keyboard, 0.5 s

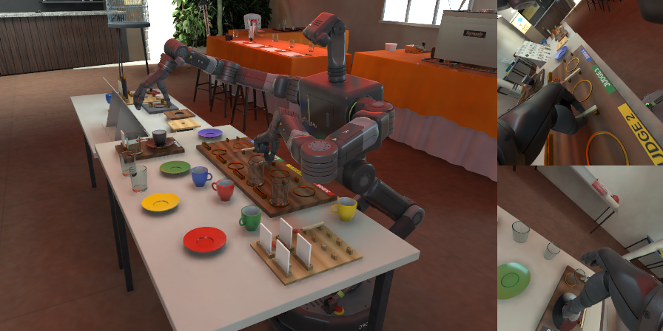R -354 396 1451, 0 100 0, -89 0 -45, 96, tips 15 -12 123, 21 106 124, 4 106 125, -13 107 122, -28 104 102. L 79 573 1351, -5 100 3, 48 5 -87, 0, tips 15 -36 124, 16 -55 125, 7 -44 66, -10 -42 59, -22 -41 53. Base. Camera 622, 1 40 91, 100 -1 0

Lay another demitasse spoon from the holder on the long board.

L> f5 w1
